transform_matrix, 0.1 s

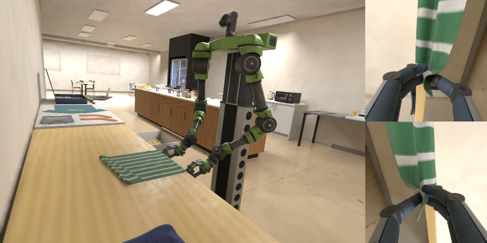R 393 -147 783, 100 -1 -6, 6 1 100, 0, tips 0 -7 144, 12 1 145, -12 1 145. L 394 165 782, 100 0 -5, -5 0 -100, 0, tips 0 5 142, 12 -5 144, -12 -5 144. Base. Camera 1043 1039 1309, -54 -82 -21, -84 54 7
right matrix: 0.011 0.057 0.998 0.393 1.000 0.006 -0.012 -0.147 -0.006 0.998 -0.057 0.783; gripper: 0.000; thumb: 0.000 -0.007 0.144; index: 0.012 0.001 0.145; middle: -0.012 0.001 0.145
left matrix: 0.001 -0.053 0.999 0.394 -1.000 0.005 0.001 0.165 -0.005 -0.999 -0.053 0.782; gripper: 0.000; thumb: 0.000 0.005 0.142; index: 0.012 -0.005 0.144; middle: -0.012 -0.005 0.144
base: 0.000 0.000 0.000

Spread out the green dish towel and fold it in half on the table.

right matrix: 0.010 0.207 0.978 0.389 1.000 0.006 -0.012 -0.145 -0.008 0.978 -0.207 0.813; thumb: 0.000 0.016 0.129; index: 0.012 -0.017 0.134; middle: -0.012 -0.018 0.134
left matrix: 0.000 -0.203 0.979 0.392 -1.000 0.004 0.001 0.163 -0.004 -0.979 -0.203 0.813; thumb: 0.000 -0.014 0.130; index: 0.012 0.011 0.136; middle: -0.012 0.011 0.136
